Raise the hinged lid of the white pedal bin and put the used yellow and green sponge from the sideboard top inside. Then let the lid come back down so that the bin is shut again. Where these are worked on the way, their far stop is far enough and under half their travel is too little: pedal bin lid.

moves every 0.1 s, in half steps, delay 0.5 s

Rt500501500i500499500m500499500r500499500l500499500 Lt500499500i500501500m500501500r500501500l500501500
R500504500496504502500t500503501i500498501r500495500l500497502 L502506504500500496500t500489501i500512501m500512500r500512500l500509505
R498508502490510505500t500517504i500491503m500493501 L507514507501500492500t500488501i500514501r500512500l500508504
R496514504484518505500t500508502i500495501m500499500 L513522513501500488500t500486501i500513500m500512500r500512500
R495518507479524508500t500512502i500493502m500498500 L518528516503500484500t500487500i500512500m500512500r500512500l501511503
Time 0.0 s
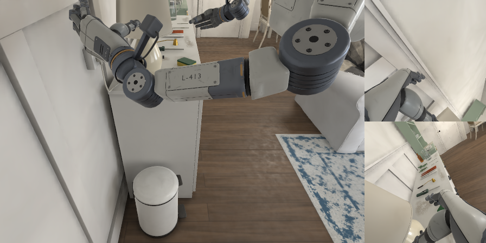C537 R514558516407535512519516597096t515488623i521606624m504606625r487607622l472604602e575499531 L460526383499483599593535507096t515512623i521394624m504394625r487393622l472396602e545528326

R495520507477526510500t500513501i500493501m500498500 L520530518502500482500t500488500i500512500m500512500r500512500l500512502
R495520507477526510500t500492498i500503499m500498500 L518530518502500482500t500495500i500505500m500510500r500510500l500505501
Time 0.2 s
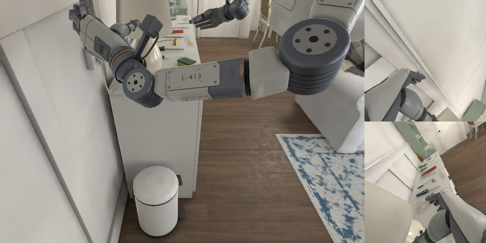C537 R514558516407535513520518596096t515489623i521604625m504606625r487604622l472603603e576499531 L460526383498483599594534507095t515508624i521399625m504398625r487397622l472398604e545528326

R495520507477526510500 L520532518500500482500t500496500i500503500m500505500r500505500
R495518507477526510500 L520532518500500482500t500499500m500500499r500503500l500501499
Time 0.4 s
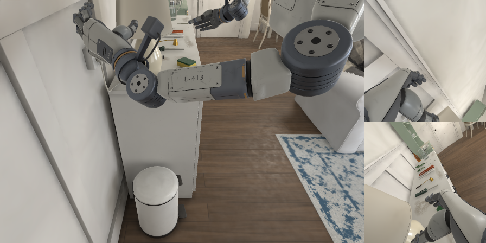C537 R513560517408533518528526593086t515500626i521598626m504603626r488602622l472601604e576502530 L462529385497483598596528508073t515497625i521411625m504408625r488408622l473407608e547528326

R495520507477528510500 L520532518502500480500t500492500i500506500m500501500r500501500
R495520507477528510500i500501500 L518532520502500480500t500501500i500501500m500501500
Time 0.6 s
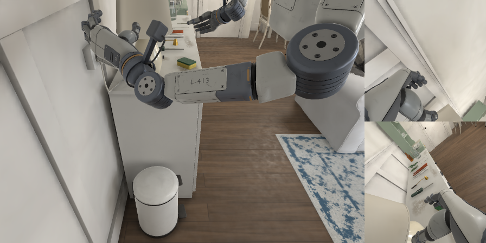C537 R512562518408532523533533588078t515505627i521595627m504602626r488602622l472601604e577505530 L464532386496482598597523508060t515491624i521417625m504415625r488414622l473414610e549529325

R495518507477526510500 L518532518502500482500t500492499i500504499m500504500
R497518508477526510500 L520532518502500482500t500501500i500498500m500501500
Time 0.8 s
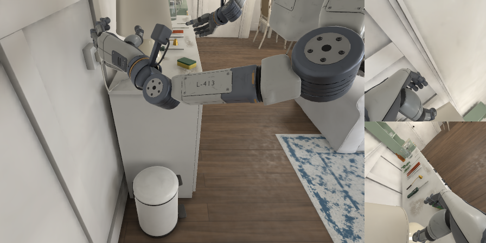C537 R512564519410530531542544580090t515495625i521600626m504601626r487602622l472601604e577508529 L466536389495482598599514508054t515488625i521419625m504419625r488419622l473415610e551530324

R497518508477526510500 L520532518500500482500
R495518507477526510500 L520530518500500482500
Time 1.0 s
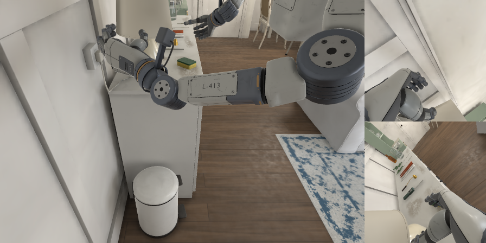C537 R511566520412530538548552570093t515493624i521601625m504601626r487602622l472601604e577511528 L468540391493481598599507508049t515485625i521423625m504419625r488420622l473418609e553531324

R495518509477526510500 L520530518502500482500
R495518509477526510500 L520532520502500482500
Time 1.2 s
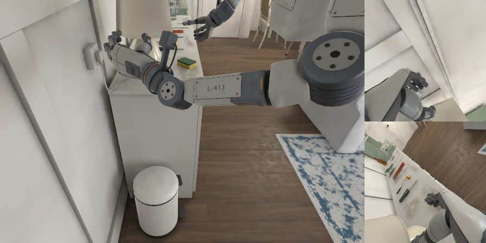C537 R511568521414530542552558563094t515493624i521602626m504601626r487602622l472601604e577513527 L470542393492481598600501508048t515485624i521423625m504421625r488420622l473418609e555532324

R495518509477526510500 L520532520500500482500
R495518510477526510500 L520530518500500480500
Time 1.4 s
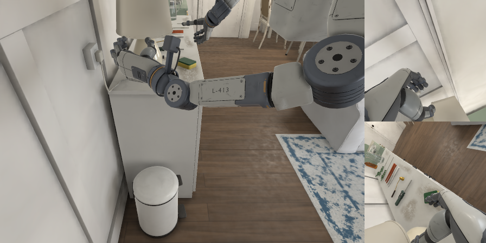C537 R511571522419531549555567549094t515493624i521601626m504601626r487602622l472601604e577515527 L472547395490481598599493508049t515485624i521421625m504421625r488420622l473418609e556532323

R497516510477526510500 L520530518502500480500
R497516508477526510500 L520530518502500482500
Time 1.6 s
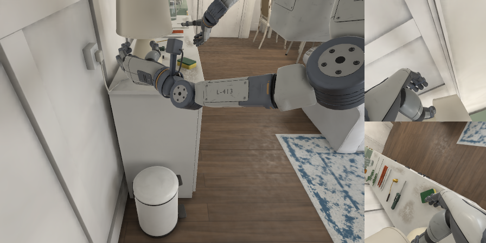C537 R510572523422532553557572540094t515493624i521601626m504601626r487602622l472601604e577516526 L474549397489481598599487508049t515485625i521421625m504421625r488420622l473418609e558533323

R497516508477528510500 L520530520500498482500
R497516510477528510500 L522532520500498482500
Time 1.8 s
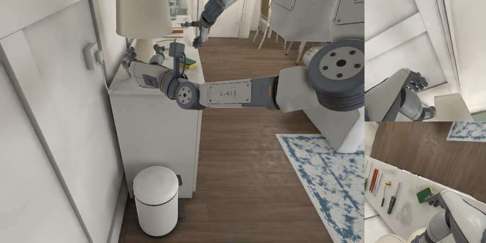C537 R510574524426534558557577528094t515493624i521601626m504601626r487602622l472601604e577517525 L476553399488481597598480509050t515485625i521421625m504421625r488420622l473418609e559534324

R497516510477526510500e508506497 L520530518502500482500
R497518512477526510500e510510495 L520530518502500482500
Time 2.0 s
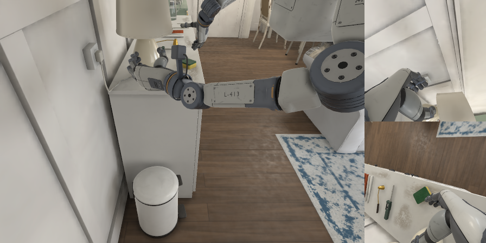C537 R510577526432537563556582512094t515493624i521601626m504601626r487602622l472601604e577518525 L479557401486482597595471508050t515485625i521421625m504421625r488420622l473418609e560534324

R497516512477526510500 L520530518500500482500
R495516512477526510500 L522530520500498482500
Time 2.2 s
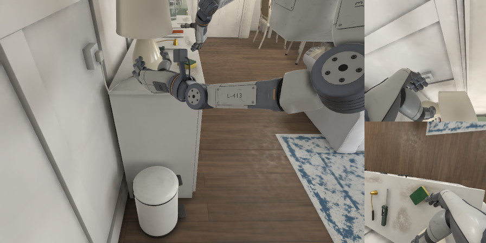C537 R509579527437541566553585499094t515493624i521601626m504601626r487602622l472601604e577518525 L481561404484483597593464509050t515485625i521421625m504421625r488420622l473418609e561535324

R495516510477526510500 L522530520502498482500
R497516510477526510500 L522530518502500480500
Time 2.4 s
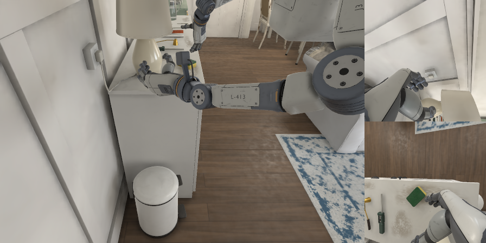C537 R509580528442544568549586486094t515493624i521601626m504601626r487602622l472601604e578519525 L483564405482483597590458509050t515485625i521421625m504421625r488420622l473418609e562537325

R499514512477526510500 L520530516500500480500
R499514512479526510500 L520530518500498482500
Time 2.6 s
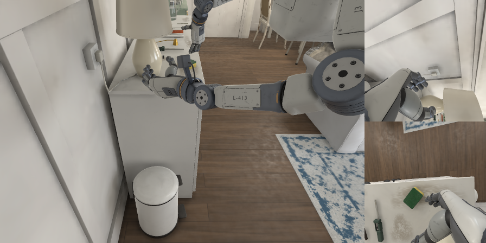C537 R509582530447548570544586473094t515493624i521601626m504601626r487602622l472601604e578520524 L485567408481484597587451509050t515485625i521421625m504421625r488420622l473418609e563537326

R499516512479526510500 L522528520500498482500
R499516512477528512500 L522528520500498482500
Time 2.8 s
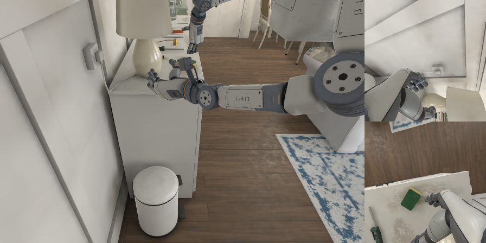C537 R509584531451552570539585464094t515493624i521601626m504601626r487602622l472601604e579520524 L487570409479484597584447509050t515485625i521421625m504421625r488420622l473418609e565539327

R499514512477528512500 L522530518502498482500
R499514512479526510500 L520530518502500482500
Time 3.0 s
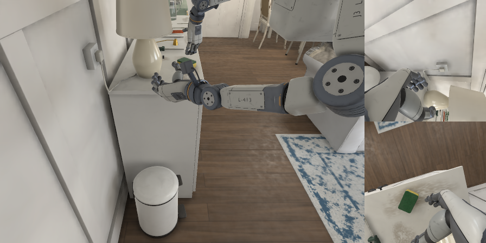C537 R509586533458557570530582451094t515493624i521601626m504601626r487602622l472601604e580521524 L489574412478486596579439509050t515485625i521421625m504421625r488420622l473418609e565540327

R499516512479526510500 L520530518500500482500
R499516512479528512500 L520528518500498482500
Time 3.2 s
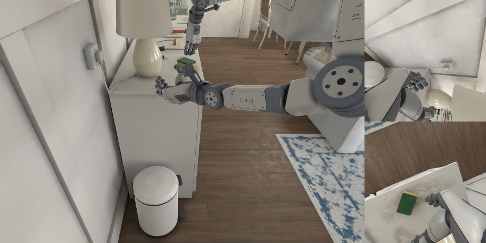C537 R509588534463562569521578441094t515493624i521601626m504601626r487602622l472601604e581522523 L492577414476487596574434510050t515485625i521421625m504421625r488420622l473418609e567541329

R501514512479528512500 L522528518500498480500
R501514512479526510500 L522528518500498480500
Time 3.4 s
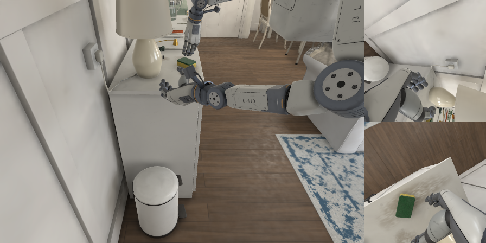C537 R509590535466565568513575435094t515493624i521601626m504601626r487602622l472601604e582523523 L494580415475487596571430510050t515485625i521421625m504421625r488420622l473418609e568543330

R501516512479526510500e507520485 L522528520500498482500
R501514514479528512500 L522530518500498482500
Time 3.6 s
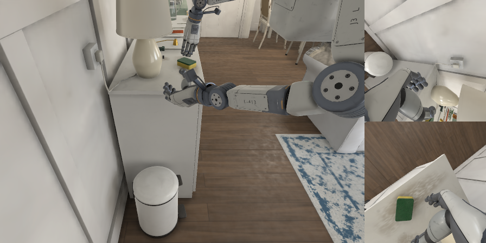C537 R509592536471571565501568427094t515493624i521601626m504601626r487602622l472601604e583524522 L496584418473489596564424509050t515485625i521421625m504421625r488420622l473418609e568544331

R501514512479528512500 L522528518500498482500
R503514512479526512500 L522530518500498480500
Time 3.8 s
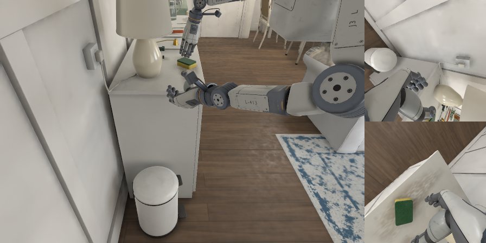C537 R509593537474573563492563423094t515493624i521601626m504601626r487602622l472601604e584526521 L498587419472491596560420510050t515485625i521421625m504421625r488420622l473418609e570545333

R503514512479526512500 L520528518500498482500
R503516512479526512500 L522528518500498482500
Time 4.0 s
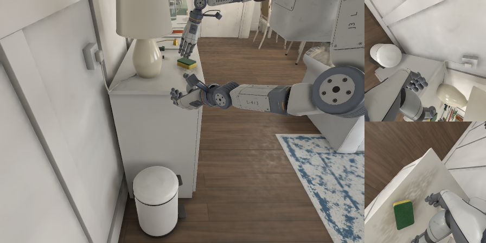C537 R509595538477578559482556419094t515493624i521601626m504601626r487602622l472601604e584528519 L500590422471493595554416510050t515485625i521421625m504421625r488420622l473418609e571546335

R503516512479528514500 L522528520500498482500
R503514514481528514500 L522528520500498482500
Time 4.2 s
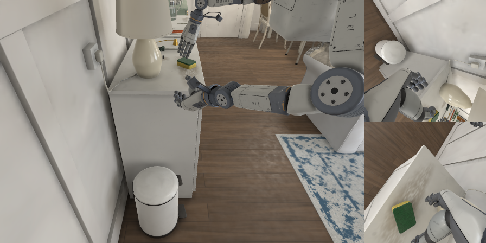C537 R510597540480581554471548417094t515493624i521601626m504601626r487602622l472601604e585530518 L503593423469494595548413510050t515485625i521421625m504421625r488420622l473418609e572547336

R505514512481526512500 L522528518502498482500
R505514512479526512500 L522528518500498480500e497506512
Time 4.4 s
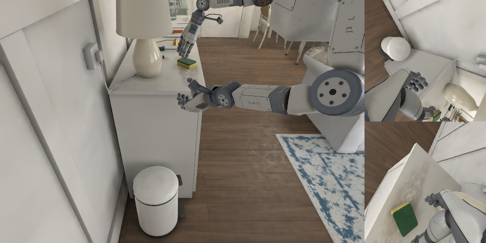C537 R510599541481586548458538417094t515493624i521601626m504601626r487602622l472601604e586531516 L505597426468497595540409510050t515485625i521421625m504421625r488420622l473418609e573549338

R505514510481524512500 L518524516500498482500
R505512508485520509500 L513518513501498486500
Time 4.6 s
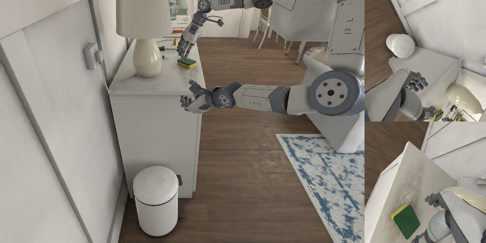C537 R510600542482588544450530419094t515493624i521601626m504601626r487602622l472601604e586533515 L507600428467498594535407510050t515485625i521421625m504421625r488420622l473418609e573550340

R503506506491512507500 L511512507499498492500
L504506504
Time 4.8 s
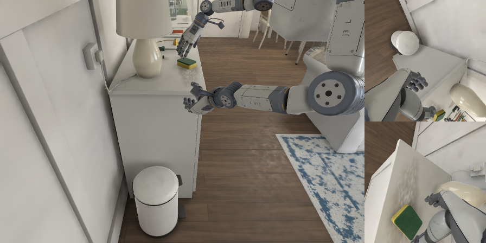C537 R511602543482590539441522422094t515493624i521601626m504601626r487602622l472601604e586535513 L510603430466500594528404510050t515485625i521421625m504421625r488420622l473418609e574551342

hold
R500500500
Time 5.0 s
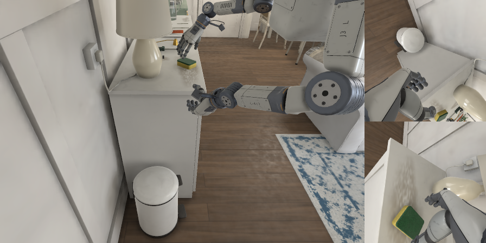C537 R512604544481592533431511428094t515493624i521601626m504601626r487602622l472601604e586537512 L512606432465503594520402510050t515485625i521421625m504421625r488420622l473418609e573551344

Rt500501500r500499500l500499500
R501514506500498500500t500505500i500496500m500496500r500495500l500496502
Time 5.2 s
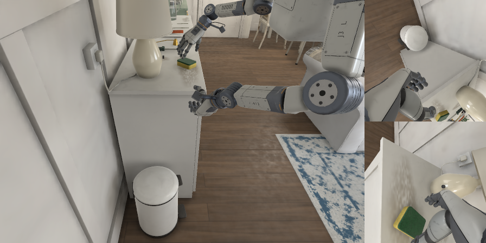C537 R512605545480593531429508430094t515493624i521601626m504601626r487602622l472601604e586538511 L513607433465504593517402510050t515485625i521421625m504421625r488420622l473418609e574552345

R501536514498494498500t500504500l500499501
R500550518498494498500t500501500m500501500 L500500500
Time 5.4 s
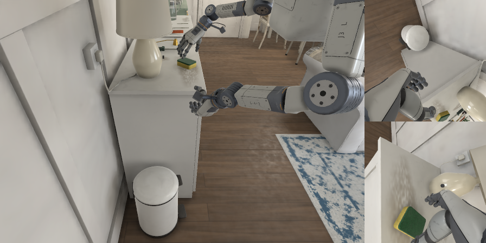C537 R512605545480593531429508430094t515493624i521601626m504601626r487602622l472601604e586538511 L513607433465504593517402510050t515485625i521421625m504421625r488420622l473418609e574552345

R493552517500496500500t500507501i500498500m500499500l500498501
R493544513500498500500t500502501i500501500m500500499
R495536510t500506501i500498501m500498500
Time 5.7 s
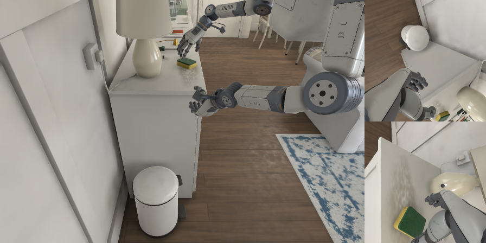C537 R512605545480593531429508430092t515494624i521601626m504601626r488601622l472600604e585538511 L513607433465504593517402510050t515485625i521421625m504421625r488420622l473418609e574552345

R497524508t500509501i500495501m500497500
Rt500511500
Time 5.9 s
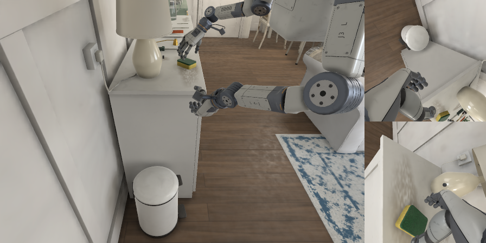C537 R512610546480593529431507428086t515497624i521597626m504598626r488597622l472599605e579538511 L513607433465504593517402510050t515485625i521421625m504421625r488420622l473418609e574552345

Ri500496500
Rt500489499i500504499m500501500
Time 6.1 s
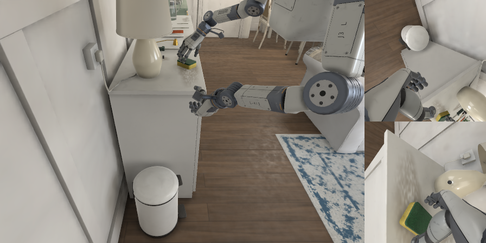C537 R511616548479593529432507427082t515500625i521597626m504598625r488597622l472597606e573539510 L513607433465504593517402510050t515485625i521421625m504421625r488420622l473418609e574552345

R500500500
Rt500492499i500503499m500499500r500499500l500499500
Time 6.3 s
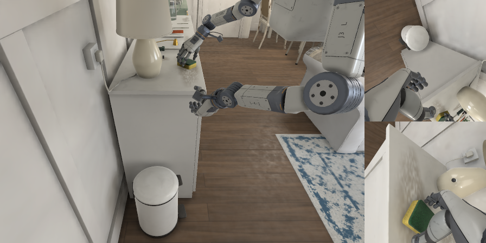C537 R510619549479593529432507427080t515502625i521596626m504597625r488597622l472597606e568538510 L513607433465504593517402510050t515485625i521421625m504421625r488420622l473418609e574552345

Rt500508499i500490499m500488500r500488500l501489503
Ri500489500l500488503
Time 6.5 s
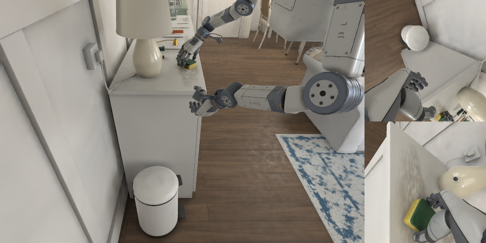C537 R510619549479593529432507427069t515510626i521592627m504595625r488597622l472597606e567538510 L513607433465504593517402510050t515485625i521421625m504421625r488420622l473418609e574552345

Rt500510500i500489500m500488500r500488500l500488501
Rt500510500i500488500m500488500r500488500
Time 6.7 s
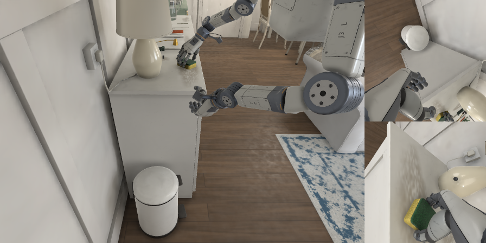C537 R510619549479593529432507427080t515501625i521595626m504596625r488597622l472597606e567538510 L513607433465504593517402510050t515485625i521421625m504421625r488420622l473418609e574552345

Rt500510500i500488500m500489500r500489500l500497498
Rt500510500i500495500m500494500r500495500
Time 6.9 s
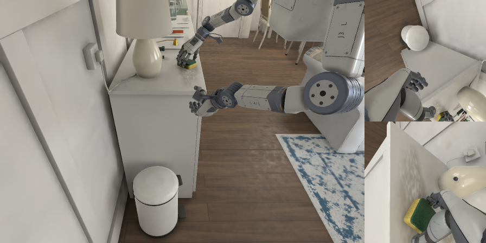C537 R510619549479593529432507427075t515502625i521592626m504592625r488593622l473591608e567538510 L513607433465504593517402510050t515485625i521421625m504421625r488420622l473418609e574552345

Rt500497500i500495500m500496500r500497500l500497500
Rt500504499i500496499m500497499r500494500l500494500
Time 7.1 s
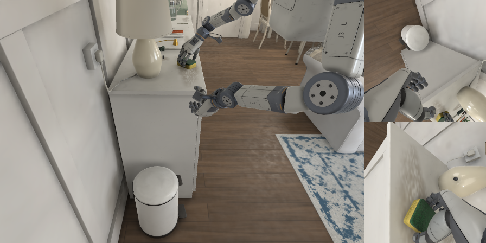C537 R510619549479593529432507427063t515508624i521586625m504585625r488586622l473583611e567538510 L513607433465504593517402510050t515485625i521421625m504421625r488420622l473418609e574552345

Rt500511499i500493499m500496499
Rt501518498i500492498m500495498
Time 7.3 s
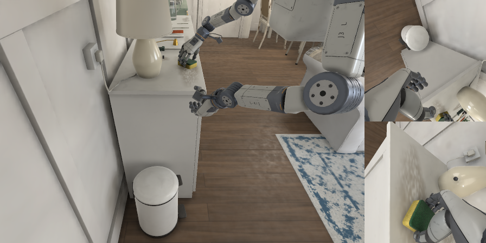C537 R510619549479593529432507427052t515511625i521578626m504577626r488577622l473579610e567538510 L513607433465504593517402510050t515485625i521421625m504421625r488420622l473418609e574552345

R500480498498498498500t501517498i500492499m500495499r500497500l500498500
R501452492491496495500t501515498i500492499m500494499r500496499l500497500 L500500498
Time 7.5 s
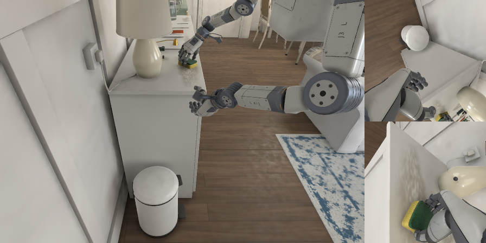C537 R510619549479593529432507427051t515511625i521578626m504576626r488576622l473578609e568538510 L513607433465504593517402510050t515485625i521421625m504421625r488420622l473418609e574552345

R502432478489496491500t500513498i500492499m500494499r500495499l500496500 L502500496
R504426457491498487500t500513498i500492499m500494499r500495500l500496500 L501498494
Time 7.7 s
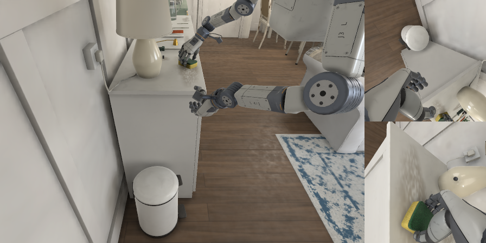C537 R510619549479593529432507427051t515509624i521576625m504575626r487573622l473574609e568538510 L513607433465504593517402510050t515485625i521421625m504421625r488420622l473418609e574552345

R504434437493500485500t500510498r500496500l500497500 L499498494
R504450415495502486500t499507500i500495500m500496500r500496500l500497500 L499500494
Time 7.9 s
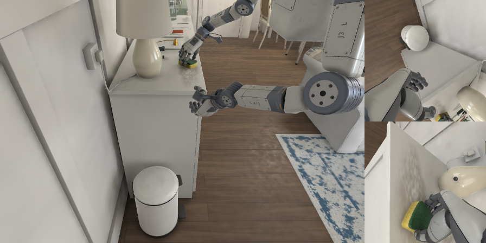C537 R510619549479594529432507427043t516515624i521573625m504573625r487571622l473573609e569538510 L513607433465504593517402510050t515485625i521421625m504421625r488420622l473418609e574552345

R505466401499502486500t499505500r500496499 L500500496
R506482393503504488500t499504500i500496500l500498500 L499498494
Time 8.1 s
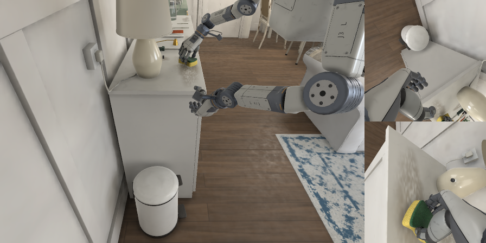C537 R511611547482595524433507426038t516519624i521571625m504571625r487569622l473570609e575537512 L513607432465504593517402510050t515485625i521421625m504421625r488420622l473418609e574552345

R506494393505506490500r500496500l500498500 L499498494
R508500393503506490500t499505499 L501500494
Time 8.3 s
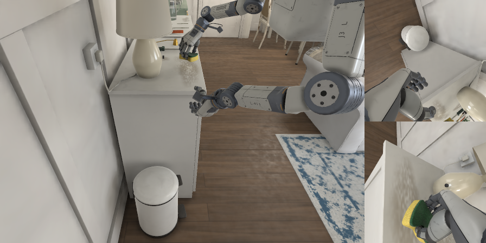C537 R512603540488597522434509425035t516520624i521570625m504569625r487567622l473568609e582536513 L513607431465504593517402510050t515485625i521421625m504421625r488420622l473418609e574552344

R510502393501504492500i500497499 L501498494
R517500394501504494500t499506500 L499498494
